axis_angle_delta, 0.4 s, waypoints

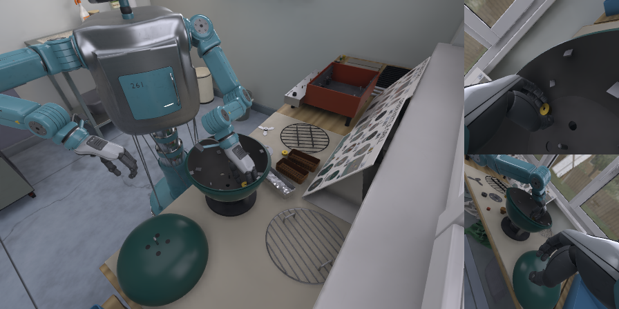R 479 -140 1003, 6 8 -99, 54 84 10, 33, tips 15 23 124, 23 71 125, 7 71 125. L 581 194 903, 6 2 -100, -89 -45 -6, 28, tips 16 -26 124, 24 -69 125, 7 -69 125. Base. Camera 1033 8 1492, -69 23 -68, 36 93 -5

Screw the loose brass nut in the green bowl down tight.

right position: 0.1 0.1 -0.1; rotation: -0.87 -0.49 0.04 0.3; gripper: 3.3; thumb: 0.0 0.0 0.0; index: 0.0 0.0 0.0; middle: 0.0 0.0 0.0
left position: 0.1 0.4 -0.4; rotation: 0.05 0.22 0.97 1.9; gripper: 2.1; thumb: 0.0 -0.7 0.0; index: 0.0 0.1 0.0; middle: -0.1 0.1 0.0
base: 0.0 0.0 0.0
